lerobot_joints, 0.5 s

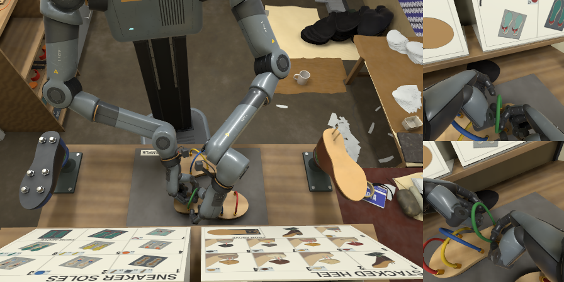R joints 27 27 -70 91 -8 -55 152, 547 35 53, 31 67 -67, 69 -65 -32, 0, tips 17 37 108, 24 51 110, 6 45 64, -14 43 56. L joints 36 32 -49 85 54 -52 47, 599 24 98, -30 -46 -83, -95 19 24, 7, tips 17 -30 107, 25 -63 109, 6 -44 75, -13 -40 66. Torso joints 730. Base. Camera 866 6 998, -47 12 -87, 19 98 3
{"right_j1.pos": 26.7, "right_j2.pos": 27.1, "right_j3.pos": -70.5, "right_j4.pos": 90.5, "right_j5.pos": -8.1, "right_j6.pos": -55.3, "right_j7.pos": 152.0, "right_grip.pos": 0, "right_thumb_x.pos": 17.0, "right_thumb_y.pos": 36.6, "right_thumb_z.pos": 108.4, "right_index_x.pos": 24.3, "right_index_y.pos": 51.4, "right_index_z.pos": 109.9, "right_middle_x.pos": 5.6, "right_middle_y.pos": 44.5, "right_middle_z.pos": 63.6, "right_ring_x.pos": -13.6, "right_ring_y.pos": 43.3, "right_ring_z.pos": 56.2, "left_j1.pos": 35.8, "left_j2.pos": 31.8, "left_j3.pos": -48.9, "left_j4.pos": 85.3, "left_j5.pos": 54.3, "left_j6.pos": -51.9, "left_j7.pos": 46.6, "left_grip.pos": 7, "left_thumb_x.pos": 17.2, "left_thumb_y.pos": -30.1, "left_thumb_z.pos": 107.3, "left_index_x.pos": 25.4, "left_index_y.pos": -62.5, "left_index_z.pos": 109.0, "left_middle_x.pos": 5.6, "left_middle_y.pos": -43.7, "left_middle_z.pos": 74.7, "left_ring_x.pos": -13.1, "left_ring_y.pos": -39.8, "left_ring_z.pos": 66.5, "t1.pos": 729.5, "forward.pos": 0.0, "left.pos": 0.0, "turn_left.pos": 0.0}

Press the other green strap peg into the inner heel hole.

{"right_j1.pos": 23.3, "right_j2.pos": 27.5, "right_j3.pos": -67.5, "right_j4.pos": 91.6, "right_j5.pos": -8.9, "right_j6.pos": -55.0, "right_j7.pos": 148.6, "right_grip.pos": 0, "right_thumb_x.pos": 19.0, "right_thumb_y.pos": 51.4, "right_thumb_z.pos": 100.4, "right_index_x.pos": 23.3, "right_index_y.pos": 37.3, "right_index_z.pos": 99.7, "right_middle_x.pos": 5.6, "right_middle_y.pos": 44.6, "right_middle_z.pos": 63.6, "right_ring_x.pos": -13.4, "right_ring_y.pos": 42.6, "right_ring_z.pos": 56.6, "left_j1.pos": 36.0, "left_j2.pos": 31.6, "left_j3.pos": -48.9, "left_j4.pos": 85.0, "left_j5.pos": 54.5, "left_j6.pos": -51.9, "left_j7.pos": 46.5, "left_grip.pos": 7, "left_thumb_x.pos": 17.1, "left_thumb_y.pos": -30.0, "left_thumb_z.pos": 107.3, "left_index_x.pos": 25.2, "left_index_y.pos": -62.4, "left_index_z.pos": 108.9, "left_middle_x.pos": 5.6, "left_middle_y.pos": -43.8, "left_middle_z.pos": 74.4, "left_ring_x.pos": -13.2, "left_ring_y.pos": -39.8, "left_ring_z.pos": 66.6, "t1.pos": 728.7, "forward.pos": 0.0, "left.pos": 0.0, "turn_left.pos": 0.0}
